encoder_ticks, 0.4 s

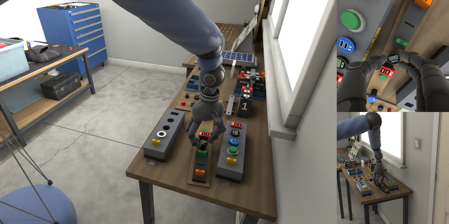R joints -35 112 3 93 -55 15 -34, 598 -789 57, 1 0 -100, -76 64 -1, 31, tips 0 -27 176, 15 26 178, -15 26 178. Torso joints 687. Base. Camera 60 -1063 585, 63 53 -56, 64 -77 0
1648,3318,2085,3110,1426,2221,1662,31,0,-27,176,15,26,178,-15,26,178,687,0,0,2048

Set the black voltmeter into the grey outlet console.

1647,3317,2085,3108,1428,2221,1661,24,0,-24,177,15,22,178,-15,22,178,687,0,0,2048
